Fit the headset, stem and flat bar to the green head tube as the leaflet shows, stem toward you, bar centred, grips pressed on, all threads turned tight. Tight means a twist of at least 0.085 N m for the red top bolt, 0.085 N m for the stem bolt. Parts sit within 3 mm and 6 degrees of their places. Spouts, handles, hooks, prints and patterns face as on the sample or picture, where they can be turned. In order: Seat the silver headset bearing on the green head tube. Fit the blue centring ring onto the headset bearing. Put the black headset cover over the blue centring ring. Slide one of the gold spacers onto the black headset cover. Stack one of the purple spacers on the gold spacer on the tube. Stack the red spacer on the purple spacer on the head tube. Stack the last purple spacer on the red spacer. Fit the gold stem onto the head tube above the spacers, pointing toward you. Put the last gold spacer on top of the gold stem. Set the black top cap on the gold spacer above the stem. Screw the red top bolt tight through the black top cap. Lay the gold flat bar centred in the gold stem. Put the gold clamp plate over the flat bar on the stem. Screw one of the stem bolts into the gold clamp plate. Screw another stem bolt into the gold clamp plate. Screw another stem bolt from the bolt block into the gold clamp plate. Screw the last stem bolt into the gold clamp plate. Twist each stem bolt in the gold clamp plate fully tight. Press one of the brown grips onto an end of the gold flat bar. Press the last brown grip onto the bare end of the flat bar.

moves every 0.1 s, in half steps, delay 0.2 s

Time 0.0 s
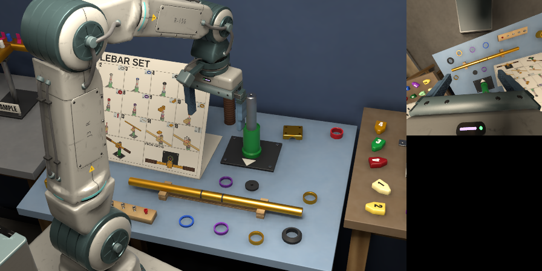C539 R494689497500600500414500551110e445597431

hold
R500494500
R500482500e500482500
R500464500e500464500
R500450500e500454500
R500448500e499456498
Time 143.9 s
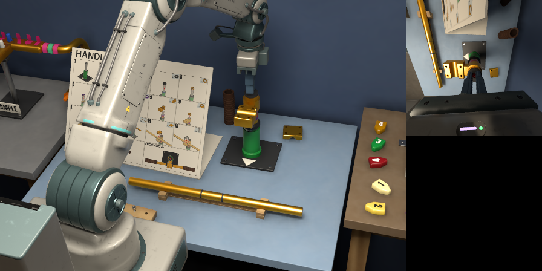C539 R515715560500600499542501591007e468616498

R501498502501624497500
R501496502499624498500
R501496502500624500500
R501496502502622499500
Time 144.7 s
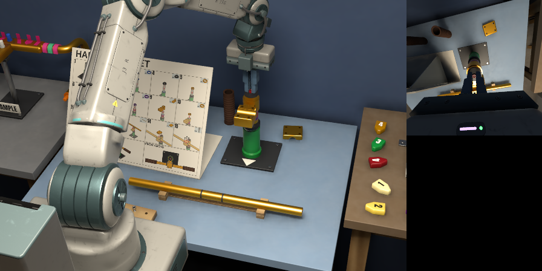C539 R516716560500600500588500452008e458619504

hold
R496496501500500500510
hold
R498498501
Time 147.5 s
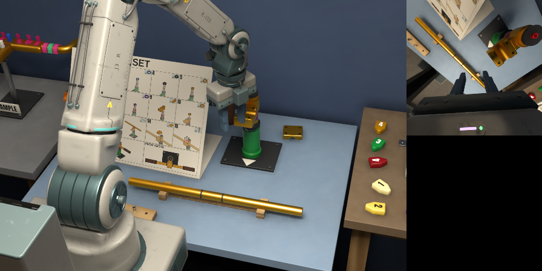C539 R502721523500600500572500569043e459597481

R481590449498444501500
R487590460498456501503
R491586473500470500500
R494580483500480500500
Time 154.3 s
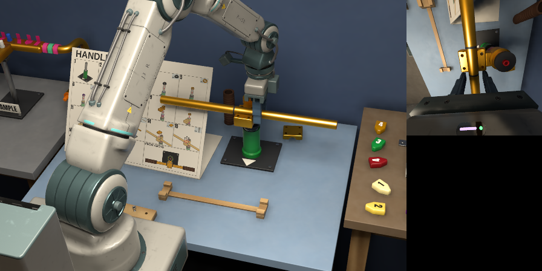C539 R520724543500600500531500595038e474611491

R500466500
R499462498
R500466500
R500474500
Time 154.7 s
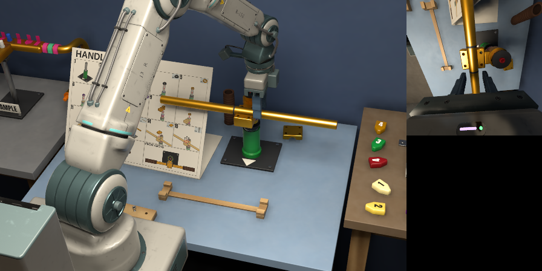C539 R520720543500600500531500595038e473609489

R500488500
hold
hold
hold
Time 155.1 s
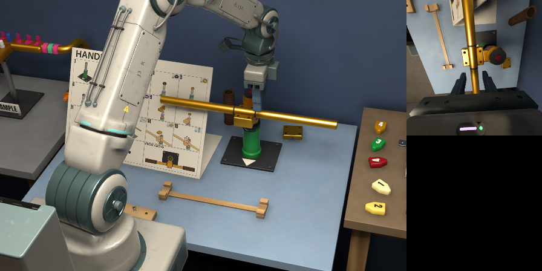C539 R520715543500600500531500595038e472607487

R499500498
R498500494 B503500500
R496500489 B506500500
R497500484 B509500500
R496500480 B511500500
R492500475 B513500500
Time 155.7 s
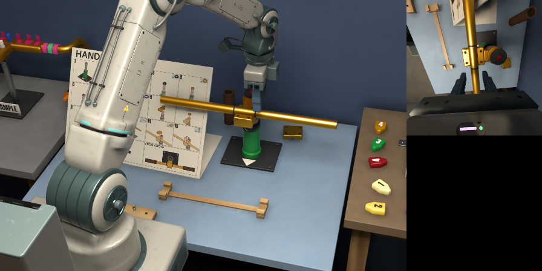C539 R520715543500600500531500595038e472606488

R491500473 B514500500
R491500473 B515500500
R490500472 B515500500
R491500473 B515500500
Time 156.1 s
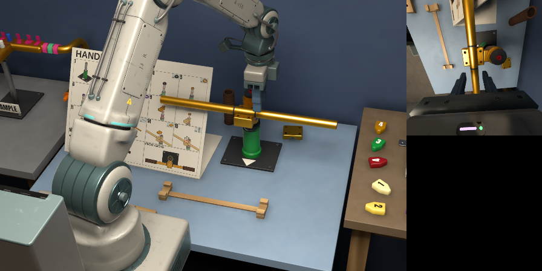C539 R520715543500600500531500595038e473603491

R492500475 B514500500
R493500479 B512500500
R494500483 B509500500
R496498487 B507500500
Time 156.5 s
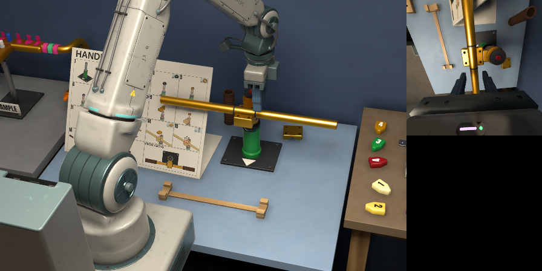C539 R520715543500600500531500595038e473600493

R497500491
hold
hold
hold
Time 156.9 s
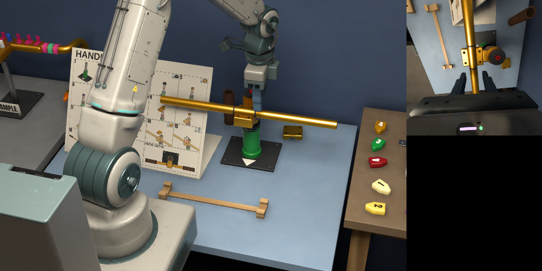C539 R520715544500600500531500595038e474600494

hold
R504480507500498500503
R512464517500498500509
R528468539500494500500
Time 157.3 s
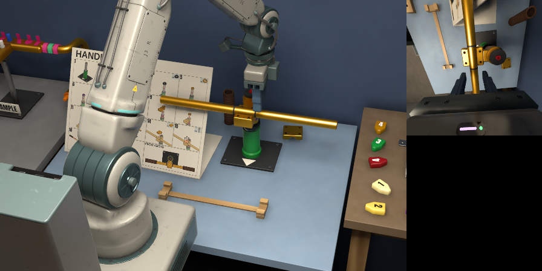C539 R520715543500600500531500595038e473599494

R544492563500490500508
R556526578500486500500
R559556581500486500505
R554578573500488500500
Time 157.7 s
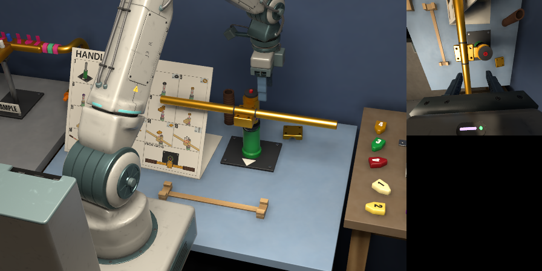C539 R526710551500600500527500596055e476602497

R548592566500490500504
R538598557500492500500
R533598548502492499500
R529592541
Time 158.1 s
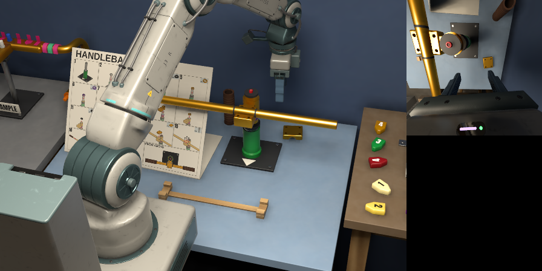C539 R537724566499600499518501598064e486621509

R525586536501496497500
R521580531
R517574526502498499503
R513564519
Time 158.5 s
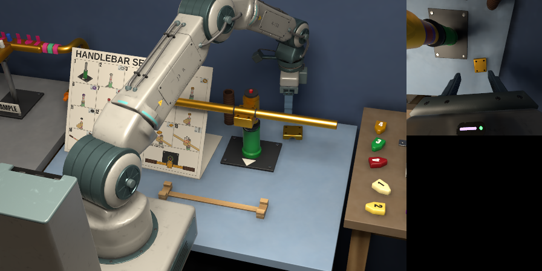C539 R543745576500600499513501599064e494645519

R510554516
R505532509
hold
R502498499
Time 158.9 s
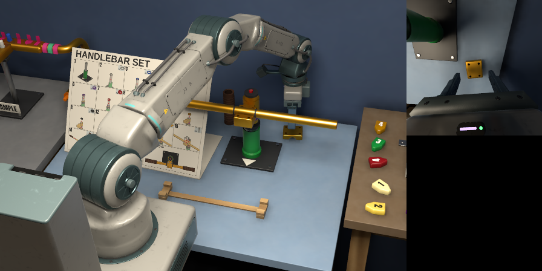C539 R545758580500600500513500599067e496657521

hold
hold
hold
hold
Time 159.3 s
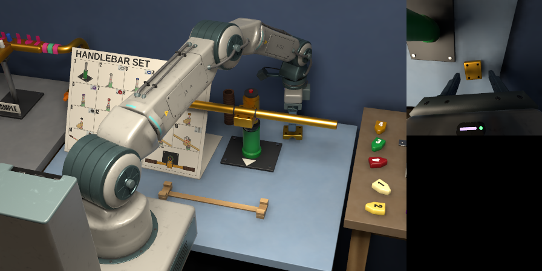C539 R546759580500600500513500599067e496657520

R499510498
R501520497
R501528497
R501526497
R499526498
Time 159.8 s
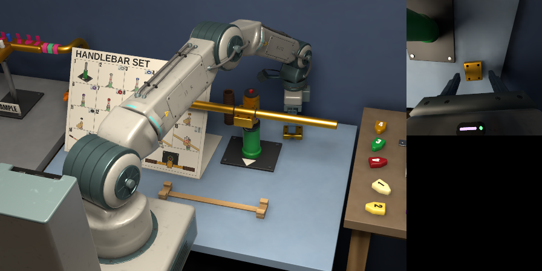C539 R546760580500600500513500599067e497658521

R500520500
R500512500
hold
hold
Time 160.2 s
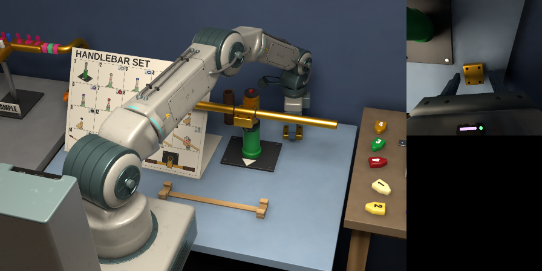C539 R546766579500600500513500599067e497662521

R500500500500500500460
R500500500500500500460
R499500498500500500460
R499498498500500500490
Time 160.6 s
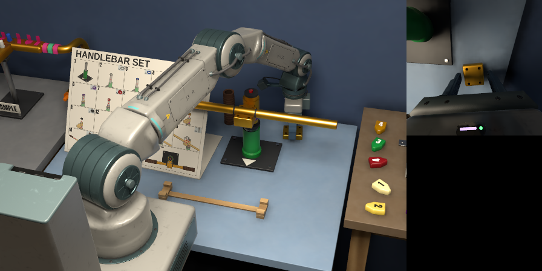C539 R546766579500600500513500599048e497662521

R500498500500500500490
R501500502500500500490
R500500500
hold
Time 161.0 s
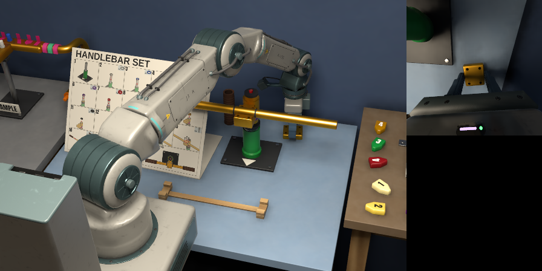C539 R546766579500600500513500599047e497662521

hold
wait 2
R496476493
R491448486
R486418477500498500500
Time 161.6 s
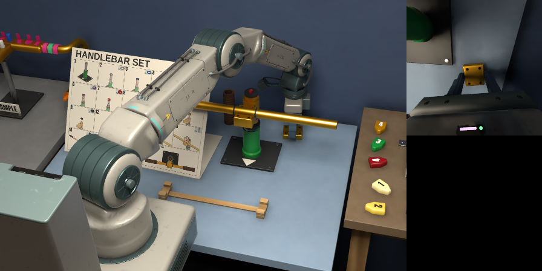C539 R546766579500600500513500599047e497660521

R482402470
R478390467498496501500
R475384464498492501500
R473384465498490501500
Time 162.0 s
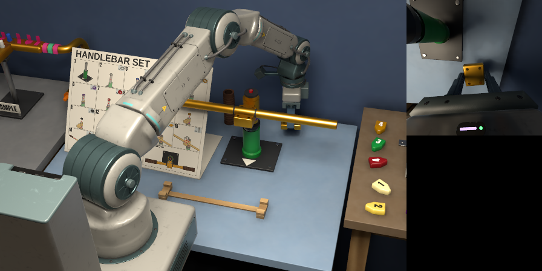C539 R543749574500600501512499599047e493640517

R471386463500488500500
R468388462500482500500
R468388460498476501500
R463392460498468501500
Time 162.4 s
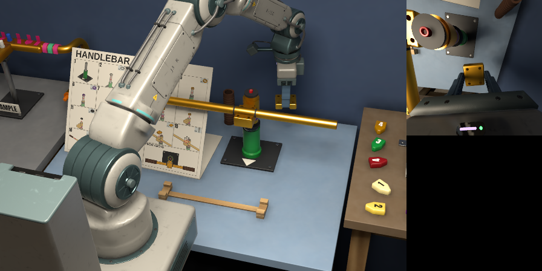C539 R537725567500600501504499600047e486619508

R458398457498458501500
R454414456498446501500
R453434461498436501500
R455464467498432501500
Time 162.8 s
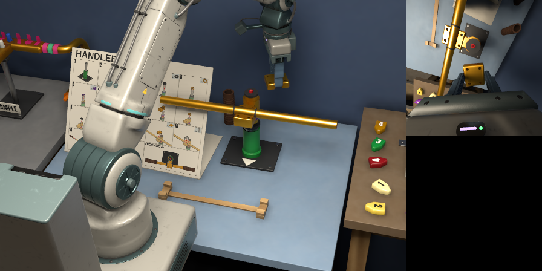C539 R529703558500600500478500598047e479603496

R459486472500432500500
R460498475501432502500
R461502477500434500500
R463510479498434501500e499486473
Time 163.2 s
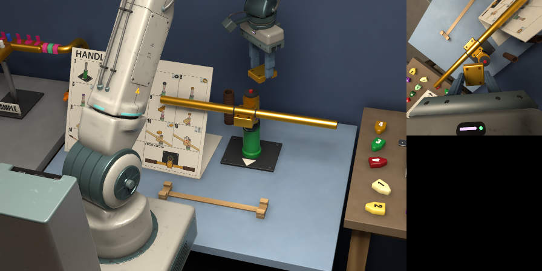C539 R520697552500600500435500576047e475596487

R466520480498438501500
R475530483498452501500
R482532489500470500500
R490522495500486500500
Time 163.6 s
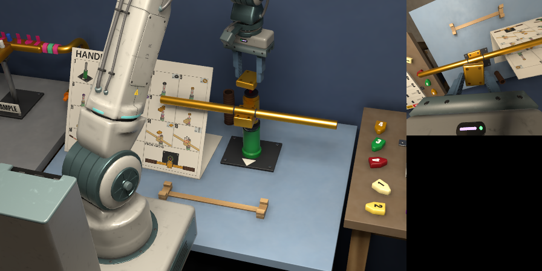C539 R514699548500600500410500544047e475594483

hold
R500500500
R500500500500500500500
R500502500
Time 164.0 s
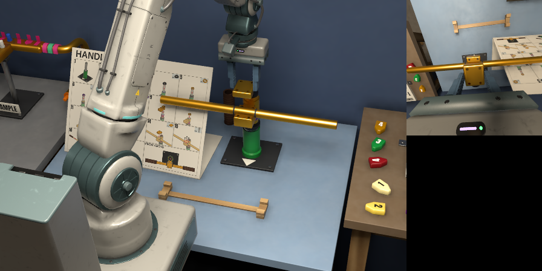C539 R511703546500600500405500531047e475594483

R500514500
R502528499
R501544497
R499552498
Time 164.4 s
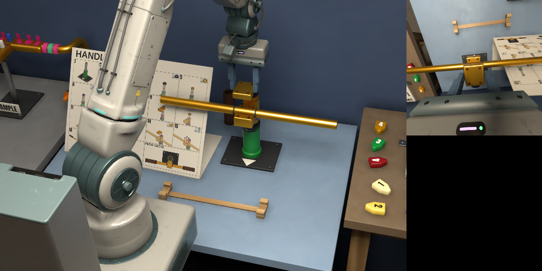C539 R511705546500600500405500531047e476594484

R499550498
R500540500
R500528500
R500520500
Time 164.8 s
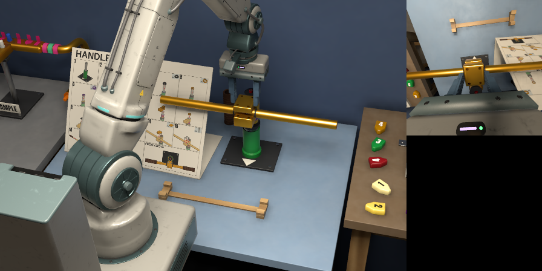C539 R511715546500600500405500531047e479598487

hold
hold
R500506500500500500515
hold
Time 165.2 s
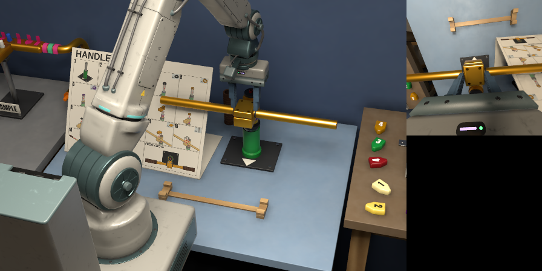C539 R511718546500600500405500531047e480599489

hold
hold
R500500500
hold
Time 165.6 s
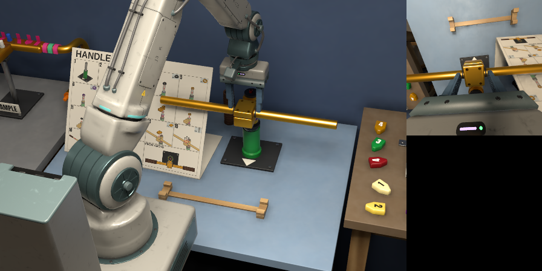C539 R511719546500600500405500531062e480600489

hold
hold
R500486500
R500472500
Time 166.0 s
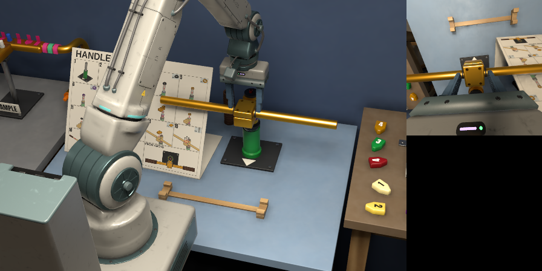C539 R511719546500600500405500531062e480600489

R500476500
R500490500
hold
hold
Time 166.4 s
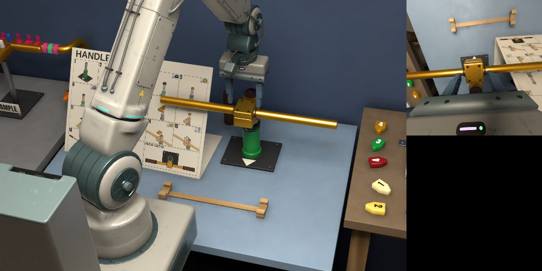C539 R511715546500600500405500531062e479598488

hold
R501500504 B499500500
R503500509 B496500500
R504500513 B493500500
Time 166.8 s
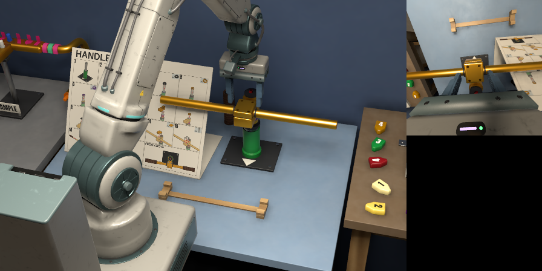C539 R511715546500600500405500531062e479598488

R506500517 B490500500
R508500523 B487500500
R509500527 B486500500
R509498527 B485500500
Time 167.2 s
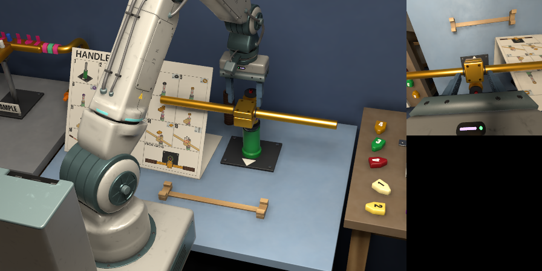C539 R511715546500600500405500531062e479599487

R510500528 B485500499
R510500528 B485500499
R508500525 B486500500
R508500523 B487500500
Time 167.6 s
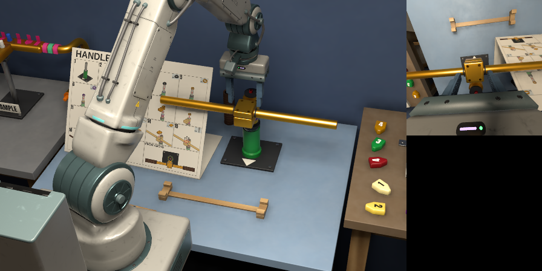C539 R511715546500600500405500531062e478602484

R506500519 B489500500
R504500513 B492500500
R503500509 B496500500
hold
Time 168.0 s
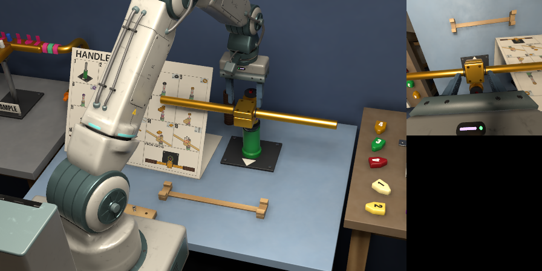C539 R511715545500600500405500531062e478605482

hold
hold
hold
R489484493500496500500
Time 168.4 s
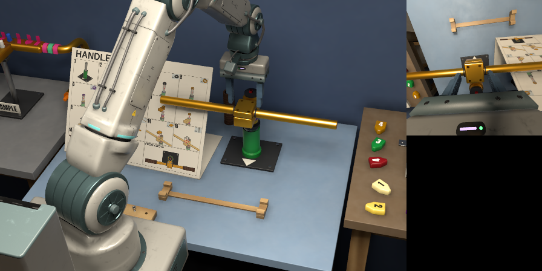C539 R511715546500600500405500531062e478605482

R474470486500492500493
R445472468500482500500
R419488454500474500495
R403506444500470500500
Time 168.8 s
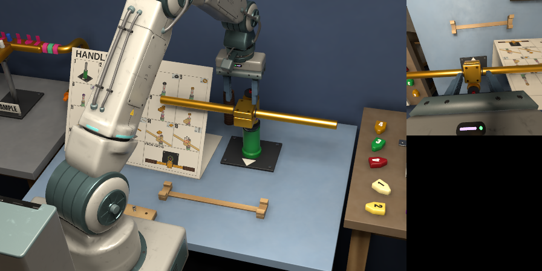C539 R508711544500600500404500527055e476603480

R396516442500468500494
R396528442498466501500
R399538444498466501495
R403548444500468500500
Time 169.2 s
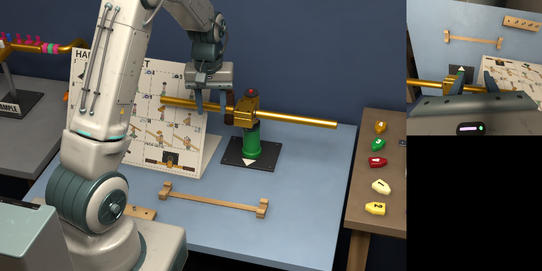C539 R485714531500600500400500502044e465593471

R404554446500470500495
R406560447500472500500
R411566450501472502496
R416572452499472503500
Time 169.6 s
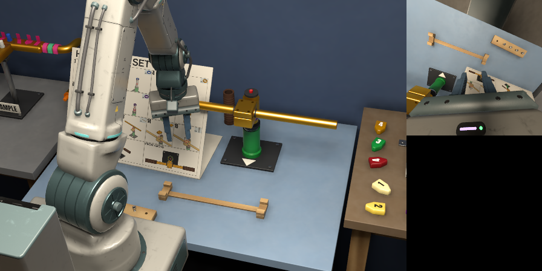C539 R467723521501600500402501482034e461591470

R419574455498474501496
R423574459500476500500
R430574462500478500500
R445574468500482500500
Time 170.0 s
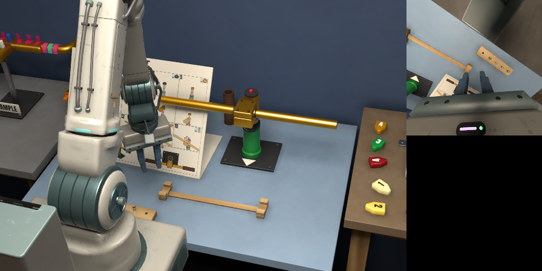C539 R450738511500600500407500464026e454595479

R458572476500486500500
R477560487
R492542494500498500497
R500522500500500500497
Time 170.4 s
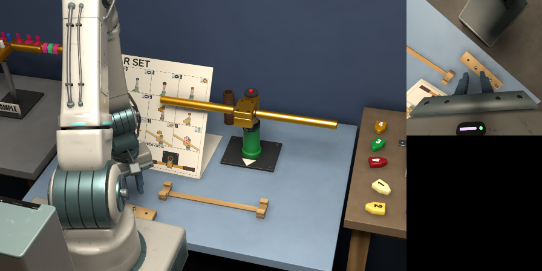C539 R439754504500600500412500453026e438607497

hold
hold
hold
hold
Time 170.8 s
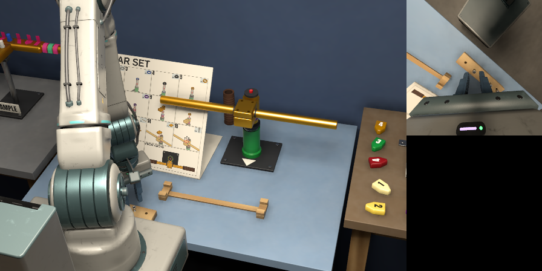C539 R439757504500600500412500453023e437610499

hold
R499512498
R501522497
R502526499
R501522502
R500514500
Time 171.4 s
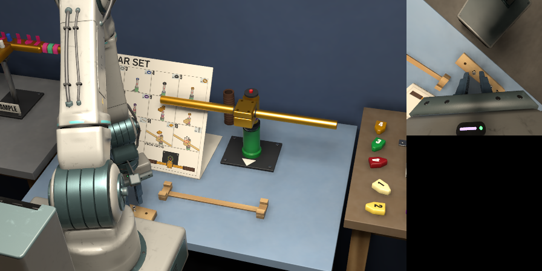C539 R439759504500600500412500453023e436612501

hold
hold
hold
R500500500500500500477
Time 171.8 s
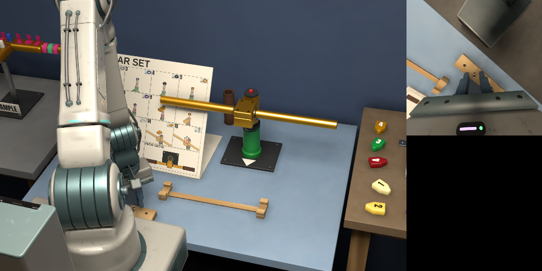C539 R439762504500600500412500453023e435615504

hold
hold
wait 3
R500482500
R503464501
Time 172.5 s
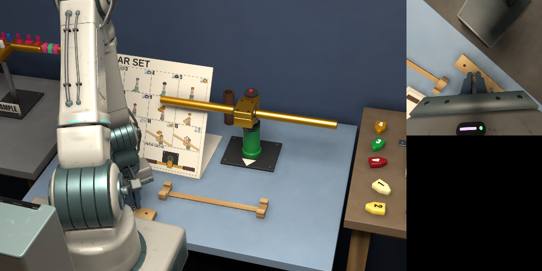C539 R439762504500600500412500453008e435615504

R510448503
R520440510501502502500
R542430524500506500500
R563422536500510500500
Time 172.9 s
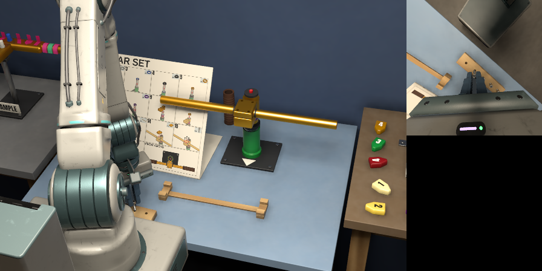C539 R440756505500600500412500453008e438609498

R578420543500512500500
R584422548500512500500
R584424550500512500500
R584426550500514500500
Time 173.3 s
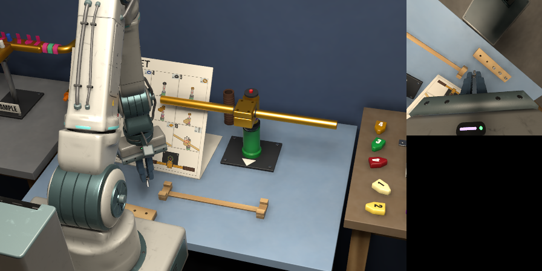C539 R451741511500600500409500458008e454598484

R586428549500514500500
R587430551500512500500
R587430551500512500500
R586434549500512500500
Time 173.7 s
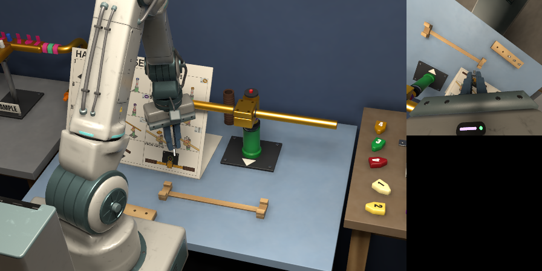C539 R471723523500600500405500468008e466593470

R584438548500512500500
R582442548500514500500
R580446549499514498500
R577454546501512497500
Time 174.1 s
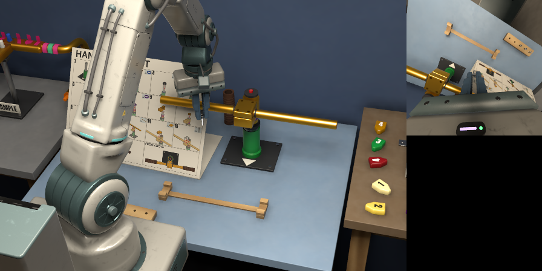C539 R489710533499600500403499476008e471594469

R565472537502510499500
R552490529500508500500
R531510517
R511522509
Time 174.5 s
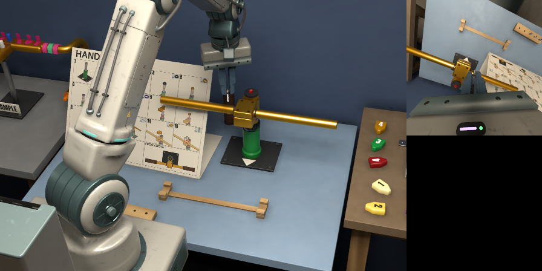C539 R503702542500600500401500484008e476598472

R500520500
hold
hold
hold
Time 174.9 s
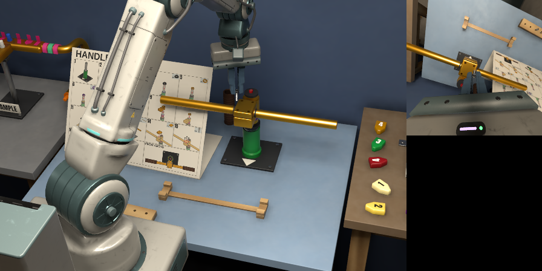C539 R506705543500600500401500485008e477600474

R501512497
R503524495
R503528495
R501524497
